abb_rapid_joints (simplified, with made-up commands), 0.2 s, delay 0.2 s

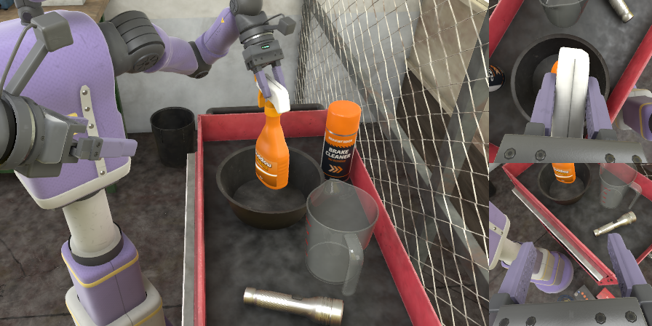R joints 93 37 -55 75 -46 94 -50, 353 -54 1424, -22 82 -53, 97 26 0, 68. L joints -35 46 82 132 -89 100 -9, 202 366 1271, 61 -12 -78, -20 -98 -1, 26. Torso joints 588. Camera 761 -198 1699, -60 52 -61, 66 76 0
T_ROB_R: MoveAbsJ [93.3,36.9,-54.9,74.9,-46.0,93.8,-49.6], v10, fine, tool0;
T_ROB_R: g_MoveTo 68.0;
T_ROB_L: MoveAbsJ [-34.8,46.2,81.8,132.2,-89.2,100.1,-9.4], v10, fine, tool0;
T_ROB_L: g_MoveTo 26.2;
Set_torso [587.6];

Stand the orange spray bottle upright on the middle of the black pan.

T_ROB_R: MoveAbsJ [93.3,36.8,-55.0,74.9,-46.1,93.8,-49.6], v10, fine, tool0;
T_ROB_L: MoveAbsJ [-38.3,35.6,73.7,132.2,-97.7,92.0,-18.7], v300, fine, tool0;
T_ROB_L: g_MoveTo 0.0;
